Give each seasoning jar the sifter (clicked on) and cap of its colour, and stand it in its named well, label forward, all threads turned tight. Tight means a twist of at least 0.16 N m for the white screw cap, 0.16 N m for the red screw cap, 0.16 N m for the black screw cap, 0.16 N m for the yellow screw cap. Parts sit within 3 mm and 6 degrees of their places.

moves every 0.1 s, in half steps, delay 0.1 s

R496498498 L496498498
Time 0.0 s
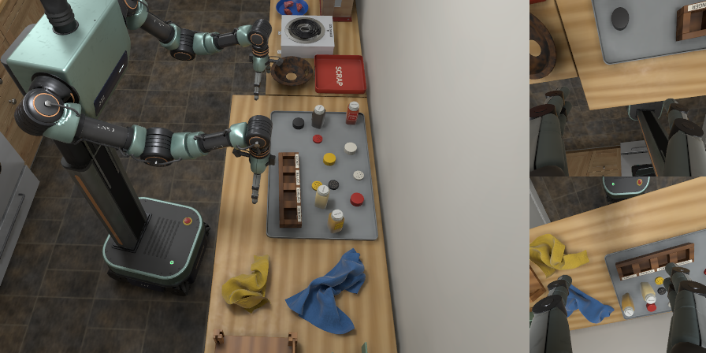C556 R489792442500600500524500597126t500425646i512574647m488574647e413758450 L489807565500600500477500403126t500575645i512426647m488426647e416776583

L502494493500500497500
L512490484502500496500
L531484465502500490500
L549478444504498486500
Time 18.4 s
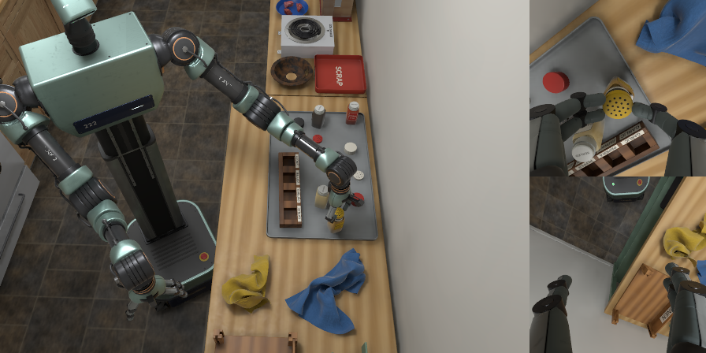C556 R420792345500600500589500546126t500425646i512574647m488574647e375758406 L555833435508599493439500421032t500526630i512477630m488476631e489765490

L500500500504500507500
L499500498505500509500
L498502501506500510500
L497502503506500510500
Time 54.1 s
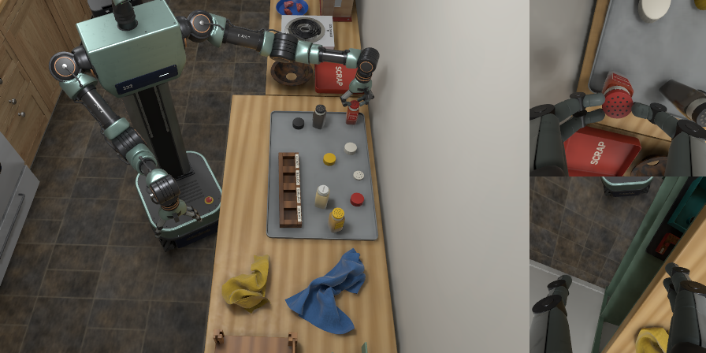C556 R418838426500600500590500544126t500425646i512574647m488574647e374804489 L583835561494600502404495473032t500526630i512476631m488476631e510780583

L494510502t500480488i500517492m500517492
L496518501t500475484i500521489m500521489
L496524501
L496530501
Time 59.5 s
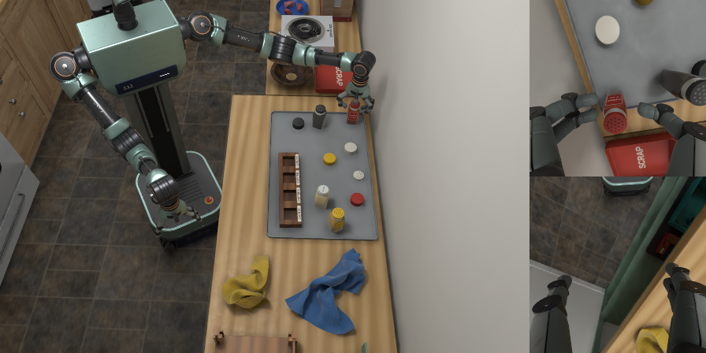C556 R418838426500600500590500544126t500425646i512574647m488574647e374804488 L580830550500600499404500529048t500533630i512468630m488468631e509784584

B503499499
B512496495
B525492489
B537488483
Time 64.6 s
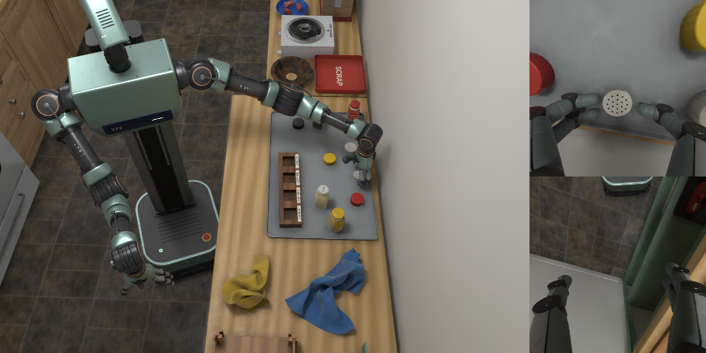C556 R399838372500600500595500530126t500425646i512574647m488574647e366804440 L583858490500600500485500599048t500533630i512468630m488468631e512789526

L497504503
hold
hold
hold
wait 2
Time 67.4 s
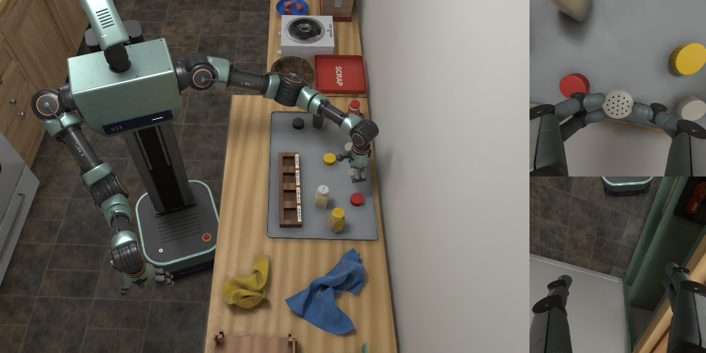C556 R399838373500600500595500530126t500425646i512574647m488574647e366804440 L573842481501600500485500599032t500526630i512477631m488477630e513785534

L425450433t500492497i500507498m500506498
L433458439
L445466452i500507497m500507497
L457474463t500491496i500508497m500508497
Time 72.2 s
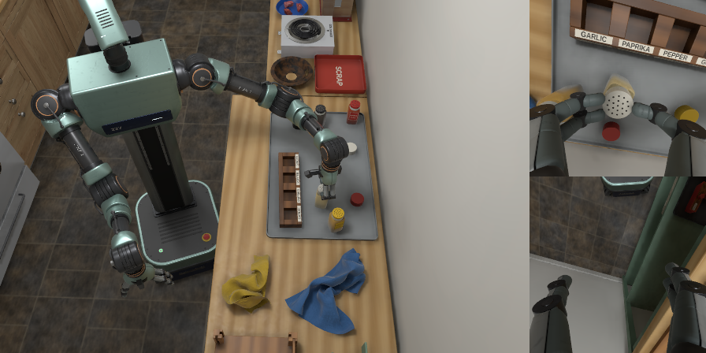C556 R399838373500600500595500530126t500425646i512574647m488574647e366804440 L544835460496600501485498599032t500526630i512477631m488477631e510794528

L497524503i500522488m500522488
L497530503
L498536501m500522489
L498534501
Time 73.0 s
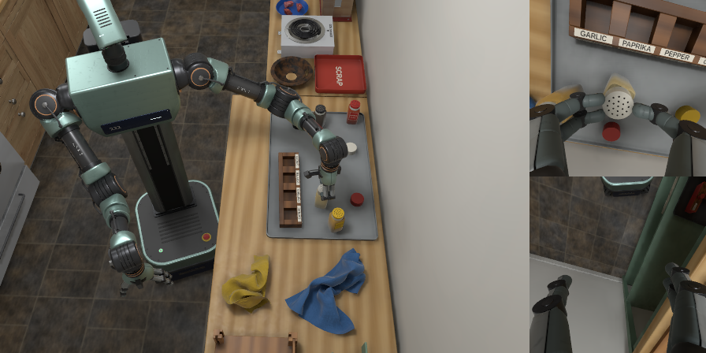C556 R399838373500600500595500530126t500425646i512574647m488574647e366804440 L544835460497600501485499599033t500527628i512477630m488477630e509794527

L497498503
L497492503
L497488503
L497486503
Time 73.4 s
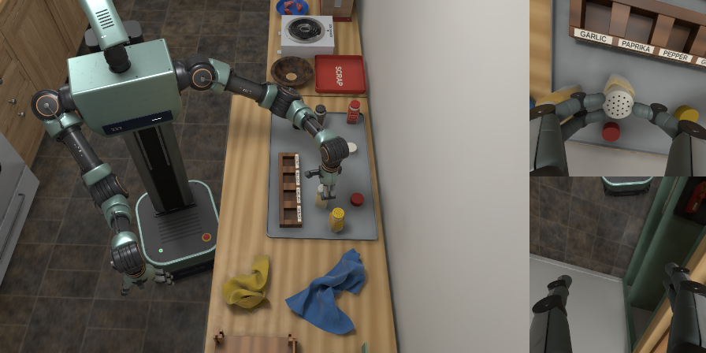C556 R399838372500600500595500530126t500425646i512574647m488574647e366804440 L545835460496600501485498599032t500526630i512477631m488477630e509794528

Lt500474483
L497490503
L497494503
hold
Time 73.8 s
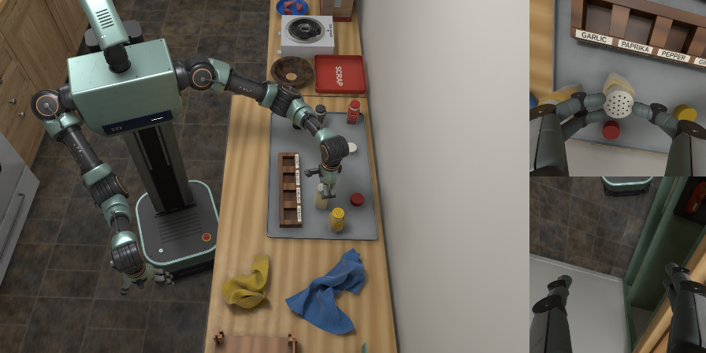C556 R399838373500600500595500530126t500425646i512574647m488574647e366804440 L544834460496600501485498599032t500527631i512477631m488478630e510793528

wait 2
L496500501
L496504501
L497506503
L497504503
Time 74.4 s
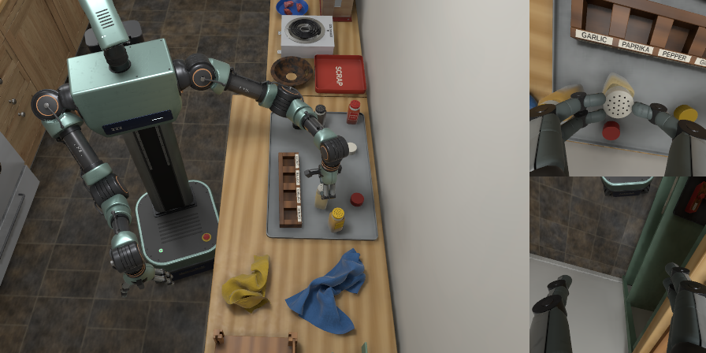C556 R399838373500600500595500530126t500425646i512574647m488574647e366804440 L544834460496600501485498599032t500526631i512477631m488478630e510793528

L497502503
hold
hold
Lt500479487i500517492m500516492
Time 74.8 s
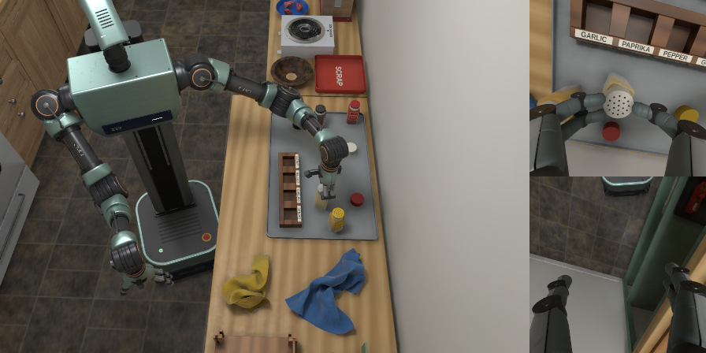C556 R399838373500600500595500530126t500425646i512574647m488574647e366804440 L544835460496600501485498599032t500526631i512477631m488478630e510794528

Lt500492497i500506498m500506498
Lt500501500i500499500m500499500
Lt500502500i500498500m500498500
Lt500504500i500496500m500496500
Lt500505500i500495500m500495500
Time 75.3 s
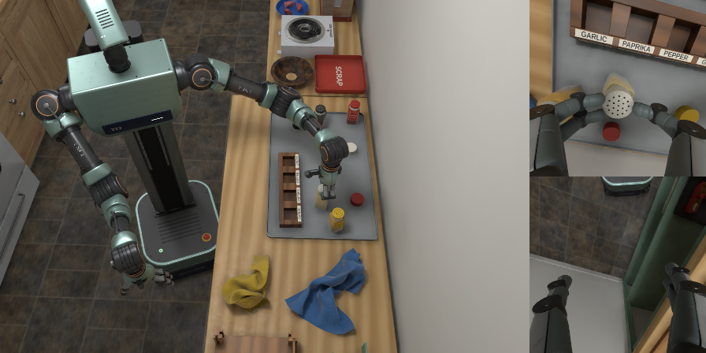C556 R399838372500600500595500530126t500425646i512574647m488574647e366804440 L544835460496600501485499599034t500528630i512476631m488476630e510794528

Lt500507499i500491500m500490500
Lt500504499i500491500m500491500
L497496503i500492500m500495500
L497488503t500499500i500499500m500499500
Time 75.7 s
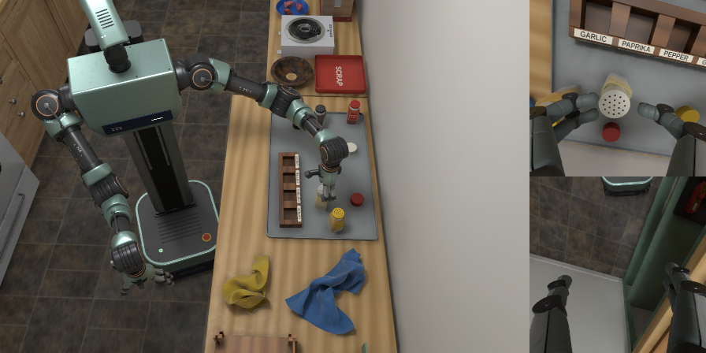C556 R399838373500600500595500530126t500425646i512574647m488574647e366804440 L544835460496600501485498599049t500534629i512467631m488467631e509794528

L500478503i500502500m500502500
L504468505499500498500
L510464505
L521466508499500496500
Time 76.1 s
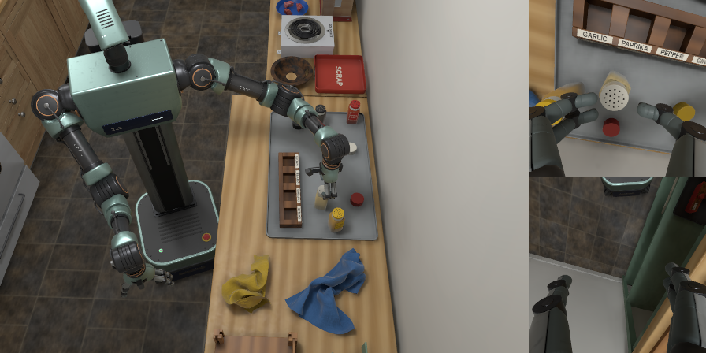C556 R399838372500600500595500530126t500425646i512574647m488574647e366804440 L545831460497600501485499599048t500533630i512468631m488468631e510792528

L529472512498500494500
L526478512
L515486508500500497500
L505494506
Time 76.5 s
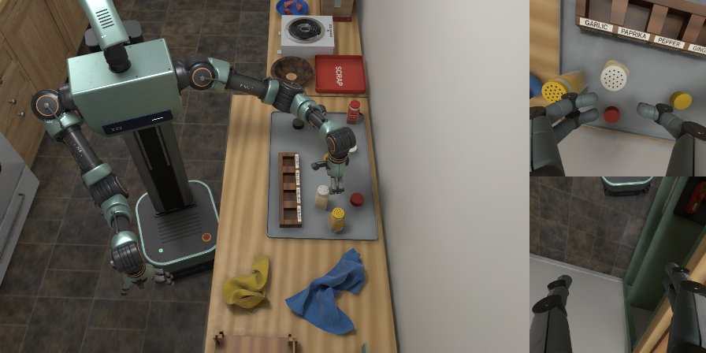C556 R399838373500600500595500530126t500425646i512574647m488574647e366804440 L551826462499600500485500599047t500533630i512468631m488469631e512788529

L500496503
hold
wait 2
Lt500504505i500495505m500495505
Lt500516514i500482514m500482514
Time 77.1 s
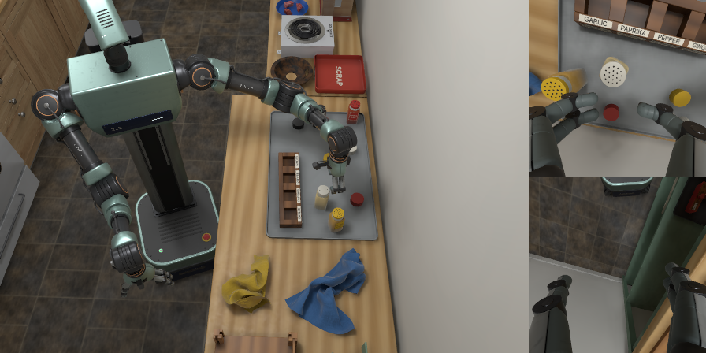C556 R399838373500600500595500530126t500425646i512574647m488574647e366804440 L552826462500600500485500599047t500533630i512468631m488468631e512788528

Lt500531516i500468516m500467516
Lt500532511i500465510m500465510
Lt500525503i500477503
Lt500514499i500489499m500489499
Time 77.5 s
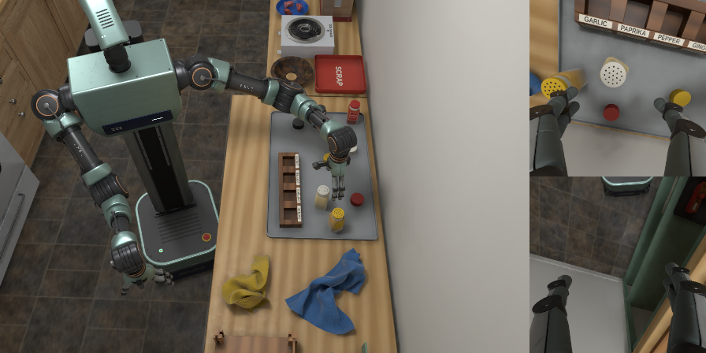C556 R399838372500600500595500530126t500425646i512574647m488574647e366804440 L552826462500600500485500599116t500565647i512432647m488432647e512788528

Lm500497500
hold
L498498501t500496500i500504500m500505500
L507502502499494498500t500488500i500512500m500512500
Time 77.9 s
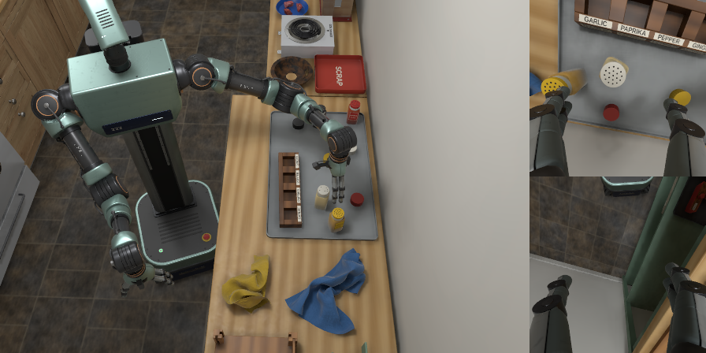C556 R399838373500600500595500530126t500425646i512574647m488574647e366804440 L552826462500600500485500599126t500575646i512426646m488426647e512788528

L520508504500482500500t500488500i500512500m500511500
L541518504500462500500t500490500i500511500m500511500
L558528502500444500500t500493500i500511500m500511500
L571532502499428498500t500495500i500511500m500511500
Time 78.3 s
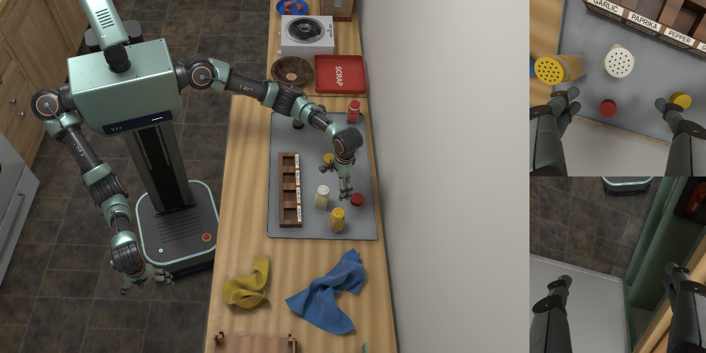C556 R399838373500600500595500530126t500425646i512574647m488574647e366804440 L558829462500600500467500594103t500561646i512440647m488440647e512789525

L574534502499420498500t500495500i500511500m500511500
L568530504500426497500t500494500i500511500m500511500
L556526504502442499500t500493500i500512500m500511500
L540516503502464499500t500492500i500511500m500511500
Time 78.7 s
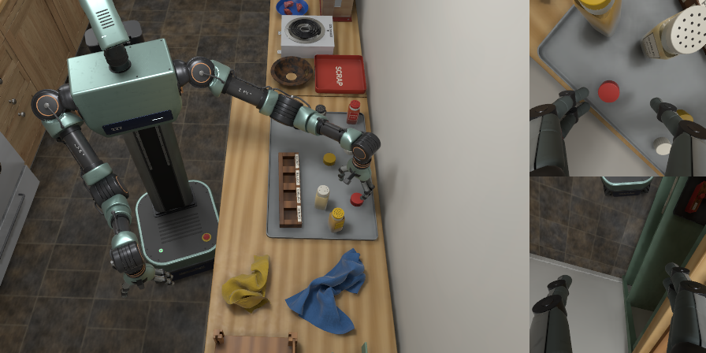C556 R399838372500600500595500530126t500425646i512574647m488574647e366804440 L573836463500600500425500566083t500554646i512454647m488454647e510789513

L523508501500480497500t500491500i500505500m500504500
L508502503t500491500i500504500m500504500
Lt500491500
Lt500500499i500504499m500504499
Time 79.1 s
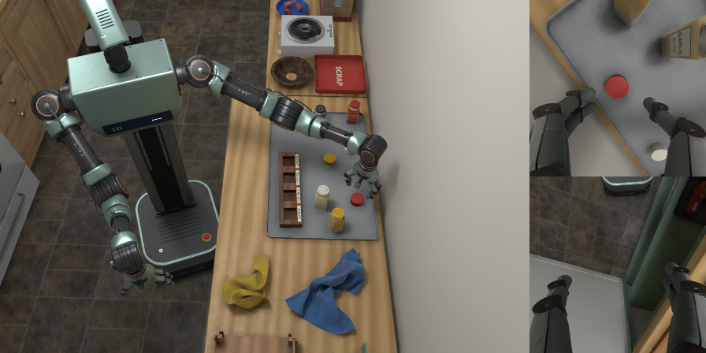C556 R399838372500600500595500530126t500425646i512574647m488574647e366804441 L578838463500600500417500555065t500544646i512462647m488461647e510785506

Lt500485497i500514497m500515497
Lt500497500i500502500m500502500
Lt500483497i500509499m500509499
Lt500504501i500493501m500493501
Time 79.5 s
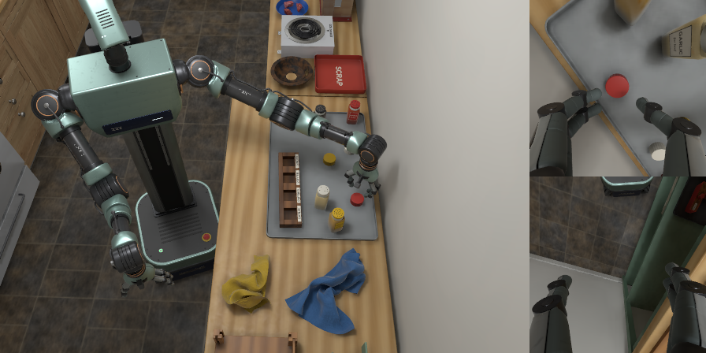C556 R399838373500600500595500530126t500425646i512574647m488574647e366804441 L578838463501600500417500555049t500535645i512469646m488469646e510785506

L496496501
Lt500508501
hold
hold
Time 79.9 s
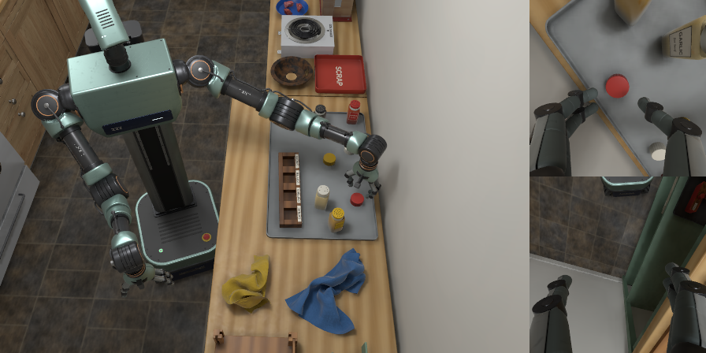C556 R399838372500600500595500530126t500425646i512574647m488574647e366804441 L578838463501600500417500555057t500538645i512464646m488464646e510785506

hold
R497502503 L494502502
R497516503e500514497 L494514502e500514494
R497530503e500530497 L497528503e499528493
R498536501e502538496 L497534503e499538493
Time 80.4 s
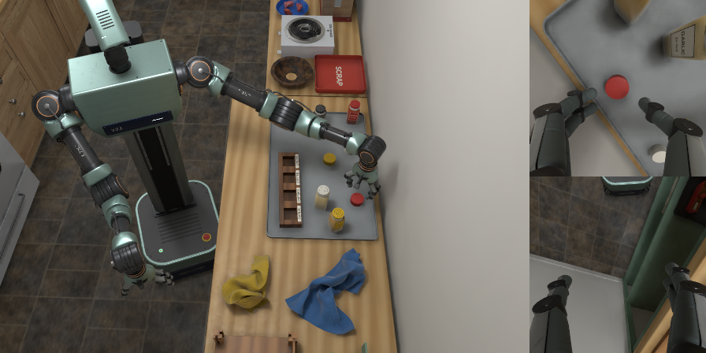C556 R399840373500600500595500530126t500425646i512574647m488574647e366805441 L578841463501600500417501555057t500538645i512464646m488464646e510786506

R499526498e500528494 L496524501e500528494
L496510501e500514494
L495500504
hold
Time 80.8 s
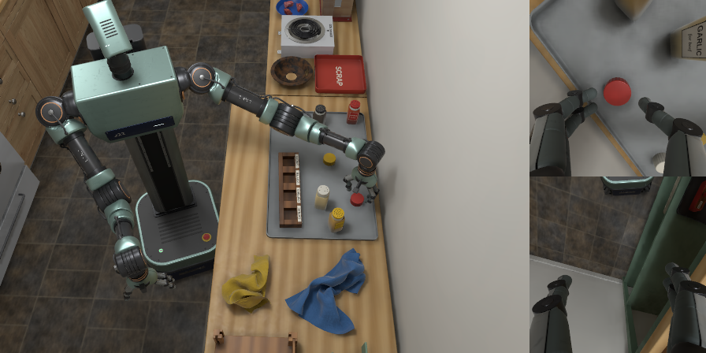C556 R399845372500600500595500530126t500425646i512574647m488574647e366812440 L578846462500600500417500555057t500538645i512464646m488464646e510792506

hold
hold
hold
hold
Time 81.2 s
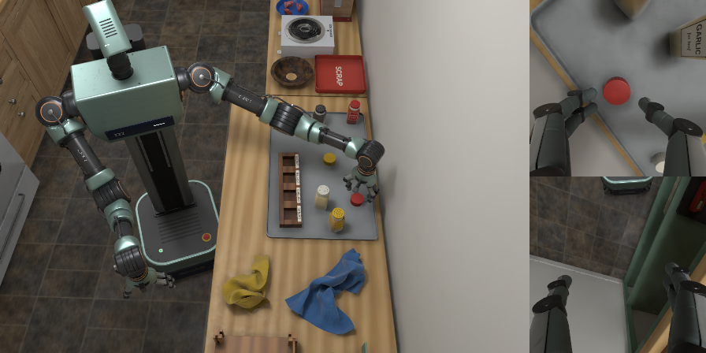C556 R399845372500600500595500530126t500425646i512574647m488574647e366811440 L578846463501600500417500555057t500538645i512464646m488464646e510792506

R497498503
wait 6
L496504501
L496512501
L496522501
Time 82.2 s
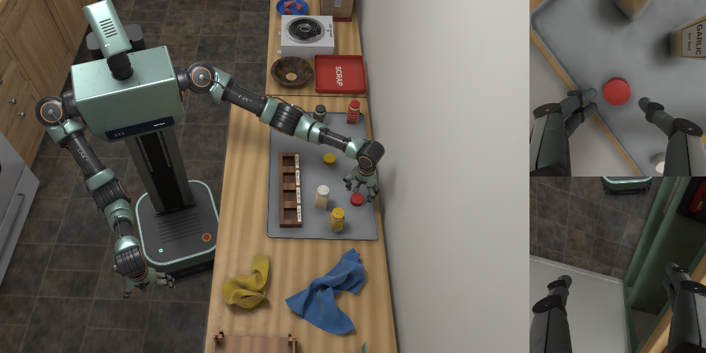C556 R399845373500600500595500530126t500425646i512574647m488574647e366812440 L578846463501600500417501555057t500538645i512464646m488464646e510793506

L497528503
L497530503
L497526503500500500500
L496518501
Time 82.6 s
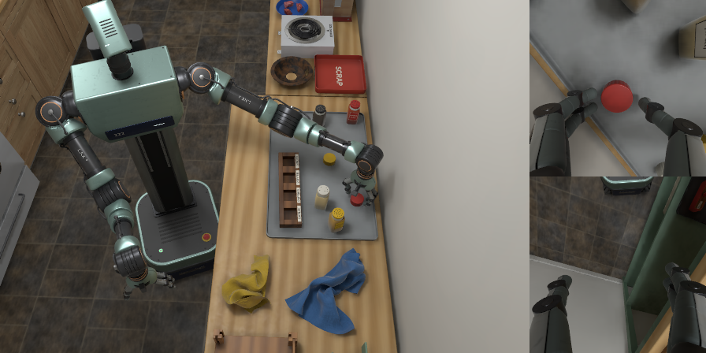C556 R399845373500600500595500530126t500425646i512574647m488574647e366812440 L578852463500600500417500555057t500538645i512464646m488464646e510794505

L496510501
L496502501
hold
hold
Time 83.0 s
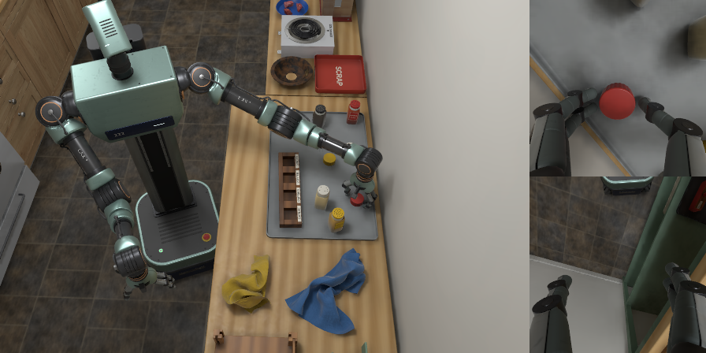C556 R399845372500600500595500530126t500425646i512574647m488574647e366812440 L578855462500600500417500555057t500538645i512464646m488464646e509794504

Lt500495500i500505500m500505500
hold
Lt500495500m500505500
Lt500495500i500505500m500505500
Lt500495500m500505500
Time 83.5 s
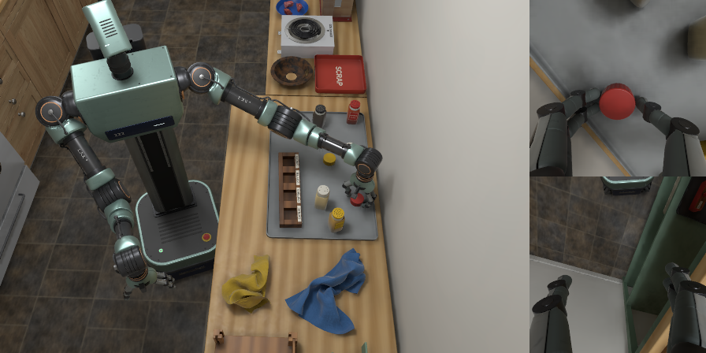C556 R399845373500600500595500530126t500425646i512574647m488574647e366812440 L578855462500600500417500555047t500533645i512468646m488469646e509794504

Lt500495500i500504500m500505500
Lt500499500i500499500m500501500
Lt500492498i500506499m500506499
Lt500483495i500512497m500512497
Lt500477493i500517496m500518495
L497490503t500479493
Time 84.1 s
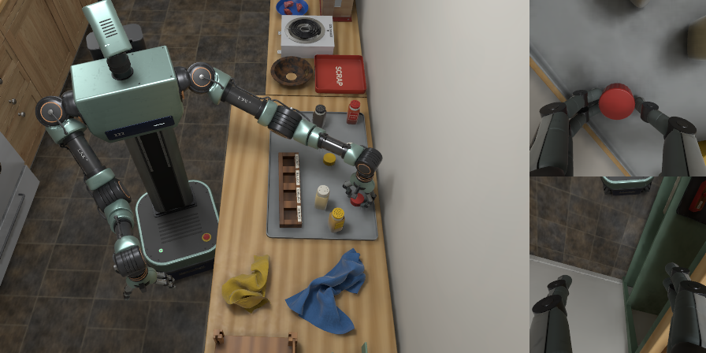C556 R399845373500600500595500530126t500425646i512574647m488574647e366812440 L578855462500600500417500555042t500530645i512471646m488470647e509794504

L497476503t500479493i500517496m500519495
L498468513500496500500
L498472528500492500500
L499480541500490500500
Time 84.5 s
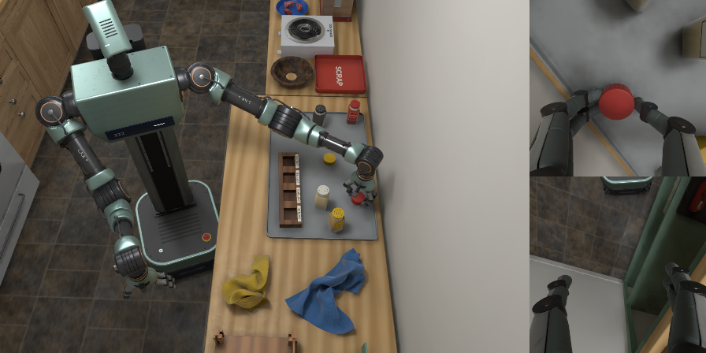C556 R399845372500600500595500530126t500425646i512574647m488574647e366812440 L578852463500600500416500555040t500529645i512472646m488471646e510793505

L499490538498492501500
L498496525500494500500
L496496511
hold
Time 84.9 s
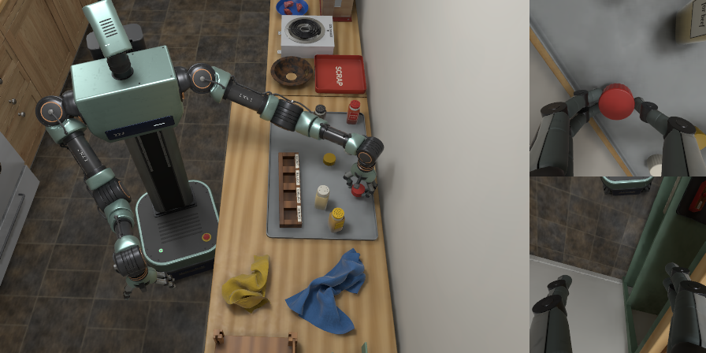C556 R399845373500600500595500530126t500425646i512574647m488574647e366812440 L579850470500600500413500550040t500529645i512472646m488471646e511795513

hold
L497498503
hold
hold
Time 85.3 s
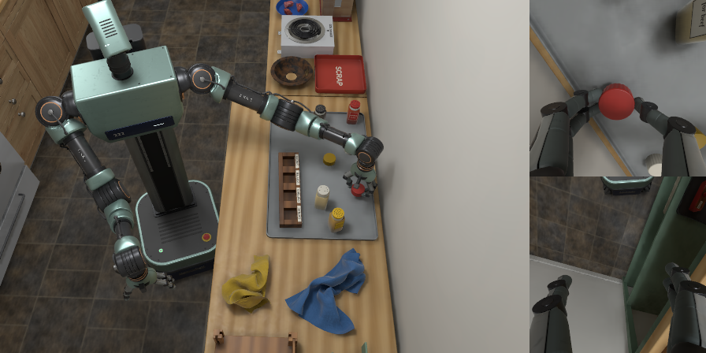C556 R399845372500600500595500530126t500425646i512574647m488574647e366812440 L579850470500600500413500549040t500529645i512472646m488471646e511795513

R497496503 L496492501
R497486503e500484497 L496482501e500484494
R498470501e500466497 L497468503e500468494
R498454501e500452497 L495454504e500456494
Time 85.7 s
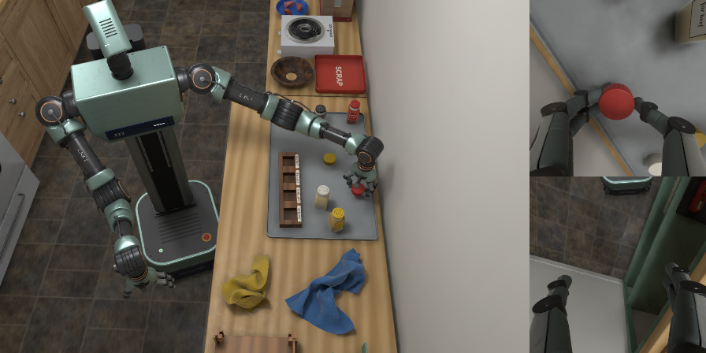C556 R399844373500600500595500530126t500425646i512574647m488574647e366811440 L579849470500600500413500549040t500529645i512472646m488471646e511794513

R497444503e502450496 L495444504e500452497
R496442501e500450494 L495442504e502452496
R496450501e500452494 L496448501e500454494
R496456501e500454497 L496454501e499454493
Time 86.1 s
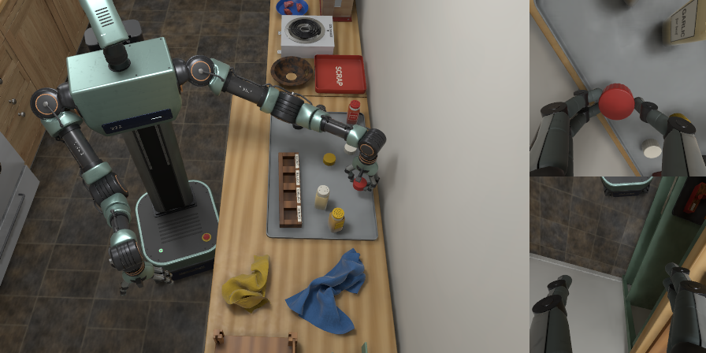C556 R399834373500600500595500530126t500425646i512574647m488574647e366801440 L579838470500600500413500549040t500529645i512472646m488471646e511784513

R497458503e500454497 L496454501e499454493
R498454501e500452497 L497452503e500452494
R497454503e500452497 L495452504e500454494
R497454503e500452497 L495452504e500454494
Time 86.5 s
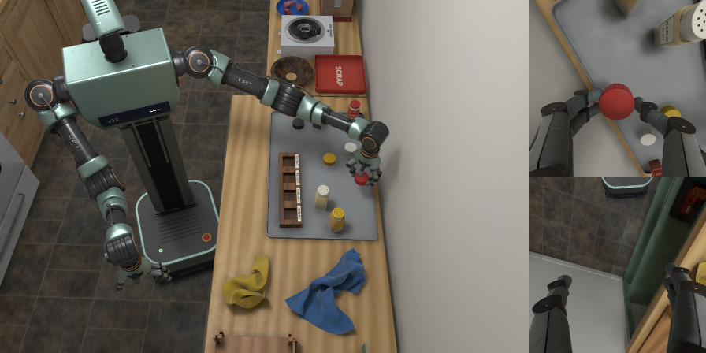C556 R399824372500600500595500530126t500425646i512574647m488574647e366792440 L579829470500600500413500549040t500529645i512472646m488471646e511775513

R497458503e500454497 L495456504e499456493
R498464501e499456498 L496462501e498456491
R498478501e499468498 L496478501e498470491
hold
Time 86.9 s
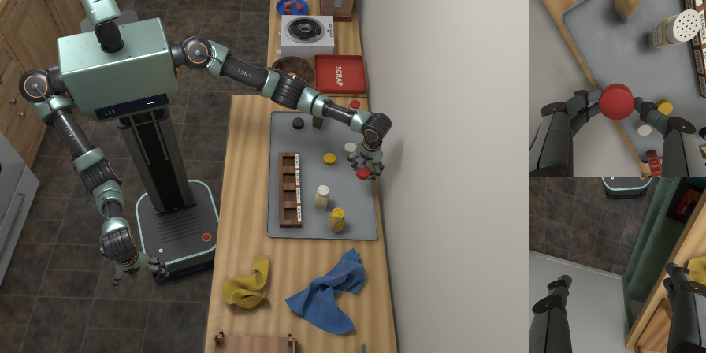C556 R399816373500600500595500530126t500425646i512574647m488574647e366783440 L579821470500600500413500549040t500529645i512472646m488471646e511766513

R496498501
hold
hold
hold
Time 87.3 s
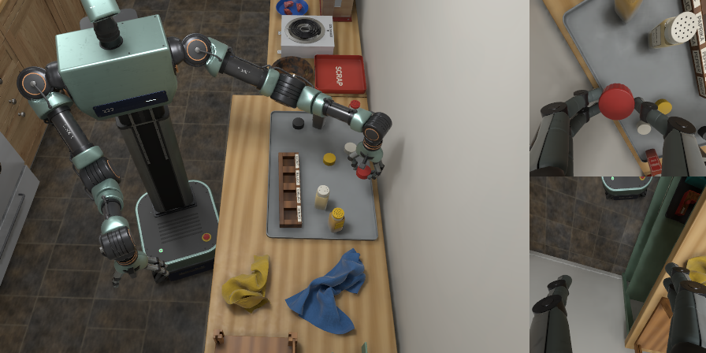C556 R399815372500600500595500530126t500425646i512574647m488574647e365782440 L579820470500600500413500549040t500529645i512472646m488471646e511765513

B497501500
B489504500
B478508500
B466512501
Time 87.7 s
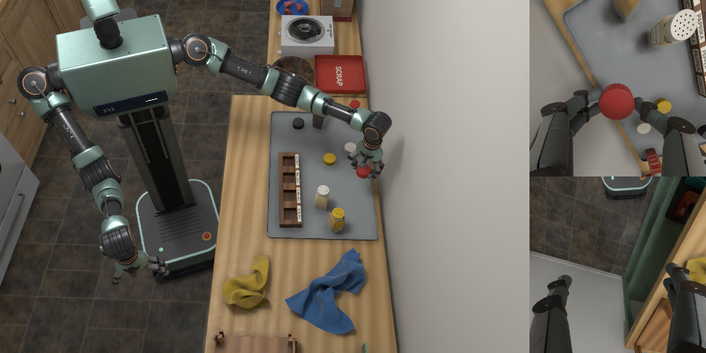C556 R399816374500600501595500530126t500425646i512574647m488574647e366782442 L579820471500600501413500549040t500529645i512472646m488471646e511765515

B455516501
B447519501
B440521501
B438521501
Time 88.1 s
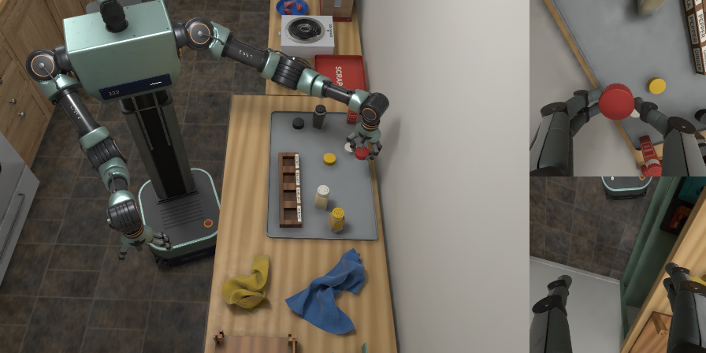C556 R400815396500600500595500531126t500425646i512574647m488574647e367782461 L580820494500600500413500549040t500529645i512472646m488471646e512765534

B435523501
B438522501
B441521501
B449518501
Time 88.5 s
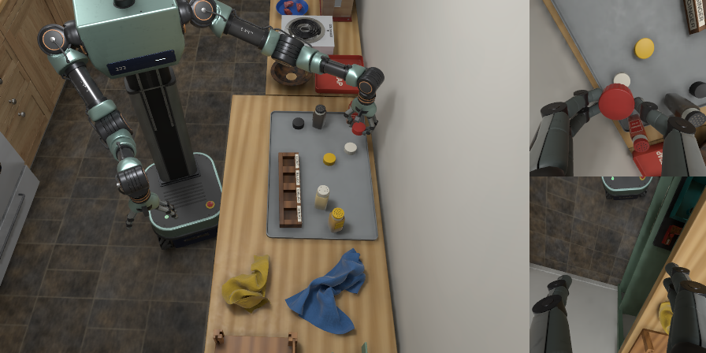C556 R401815424500600500595500531126t500425646i512574647m488574647e367782488 L580820522500600500413500549040t500529645i512472646m488471646e513765562

B456516501
L495498497500500500500 B467512501
B479507500
B491503500
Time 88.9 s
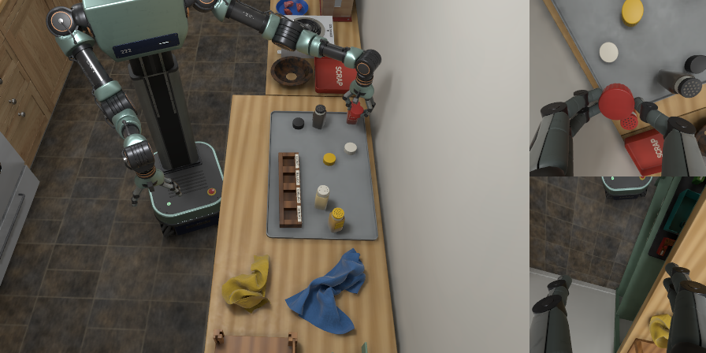C556 R402815442500600500595500531126t500425646i512574647m488574647e368781508 L581820541500600500413500548040t500529645i512472646m488471646e513765581

L496496495
hold
hold
hold
